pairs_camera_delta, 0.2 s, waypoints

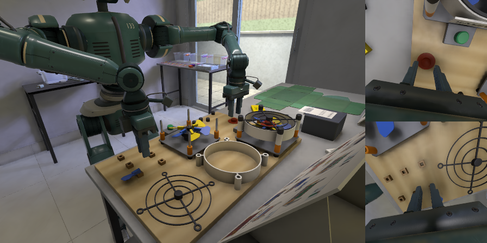R -109 81 571, 7 89 44, 54 34 -77, 20. L 221 -39 861, 4 91 42, -79 28 -54, 37. Base. Camera 394, -4 -91 -42

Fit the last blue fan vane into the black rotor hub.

R: position x=-17 y=+20 z=-16 rotation rx=+0.1 ry=-7.1 rz=-3.6 | L: position x=+0 y=+0 z=+0 | base forward=+0 left=+0 turn_left=+0.0
